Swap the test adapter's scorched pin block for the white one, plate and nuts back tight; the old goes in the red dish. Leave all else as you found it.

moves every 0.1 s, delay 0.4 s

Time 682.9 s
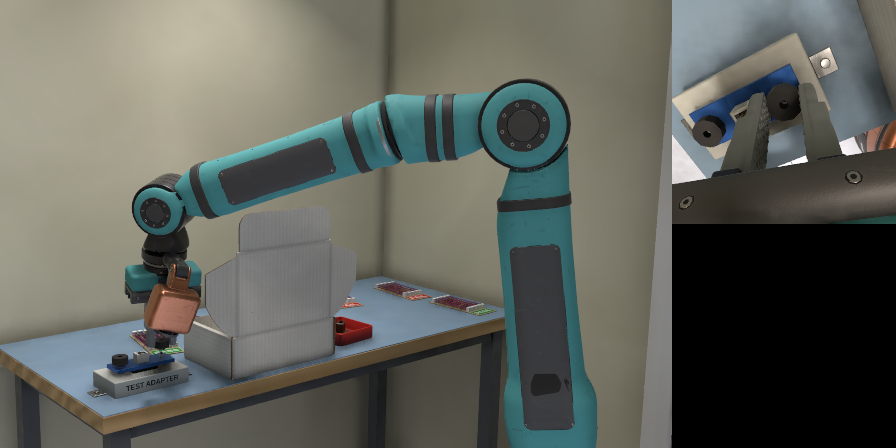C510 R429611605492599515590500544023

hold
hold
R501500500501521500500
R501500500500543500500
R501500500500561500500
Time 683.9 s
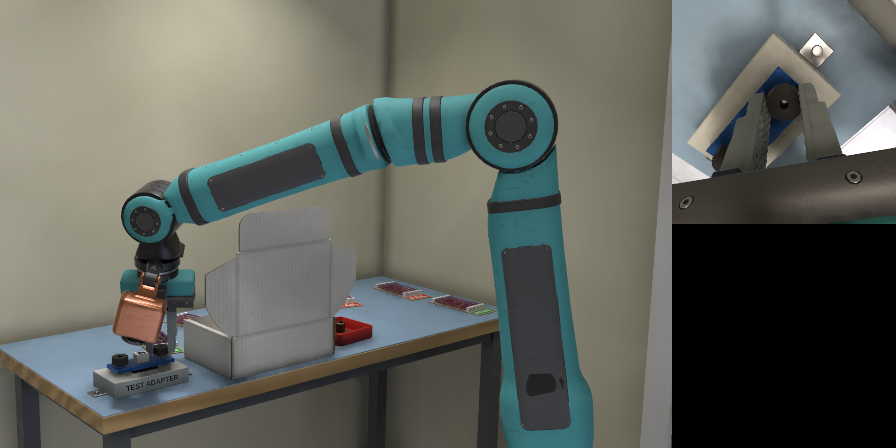C510 R429614605502599517599500487023

R502500500500568500500
R501500499500568500500
R501500499500568500500
R501500499500567500500
R501500499500567500500
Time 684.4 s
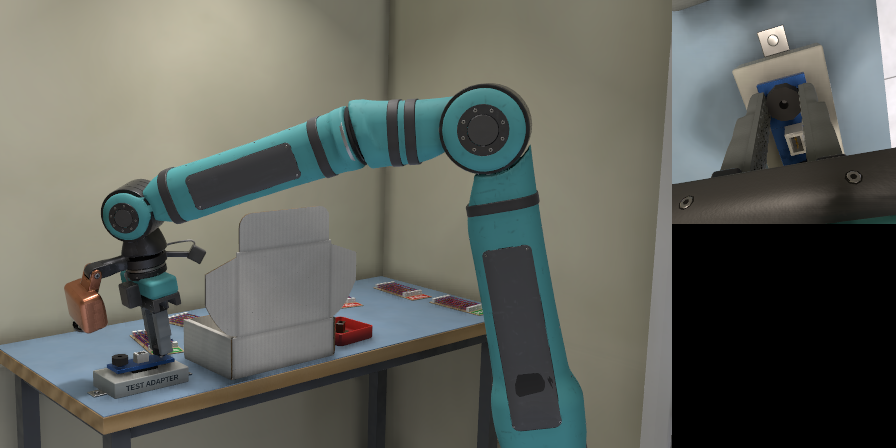C510 R429614605516599507543500410023

R501500499500567500500
R501500499500568500500
R501500499500568500500
R501500499500568499500
R500500500500566499500
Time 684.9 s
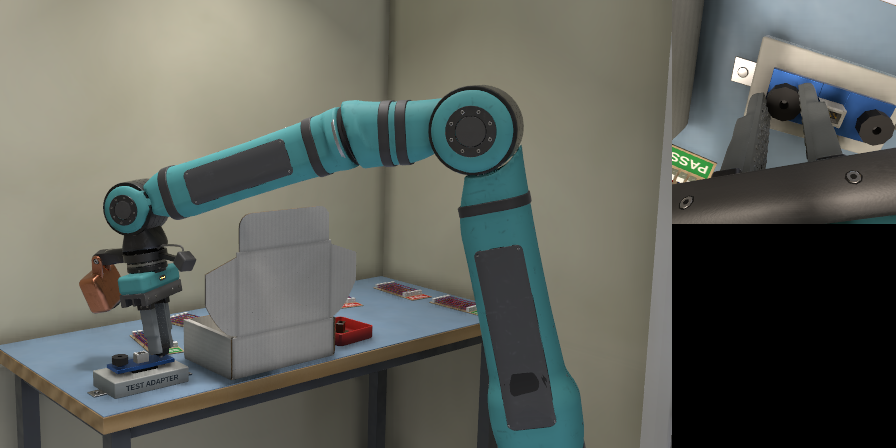C510 R429614605514599491447500415023

R500500500500557499500
R501500500500545500500
R501500500500528500500
hold
hold
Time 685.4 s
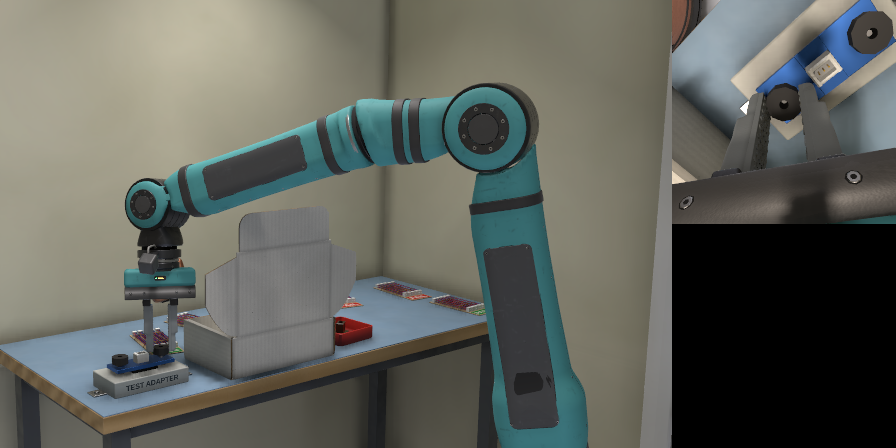C510 R429614605500599483400500496023

hold
hold
R501499500500500500510
R501498500500496500507
R501494500500479500500
R501490499500458500500
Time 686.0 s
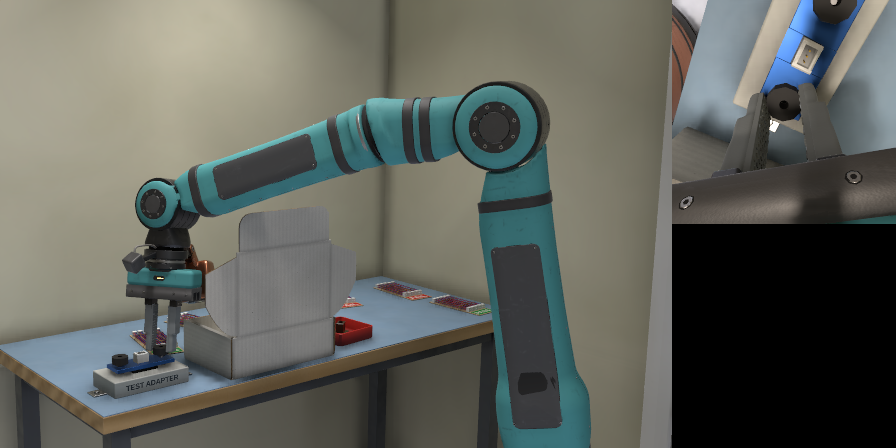C510 R429614605496598483402500521023

R501491499500441500500
R501494499500433499500
R502497500500431500500
R502498500500431500500
R502499501500432500500
